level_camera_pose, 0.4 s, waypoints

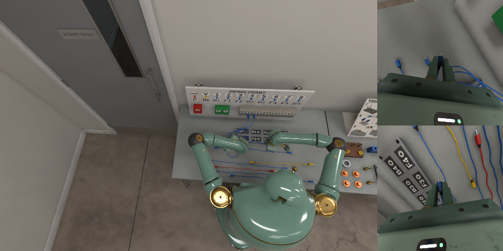R 418 1402 446, 7 100 7, -38 9 -92, 13. L 107 1406 498, -49 74 46, 68 0 73, 13. Base. Camera 1520, -8 91 40, 100 8 0
R604850362507600507462509408013 L527851375451574546568500573013 B500500500

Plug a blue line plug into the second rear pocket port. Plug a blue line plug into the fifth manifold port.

R603847375469592524451507413000 L551844376471574561590500544000
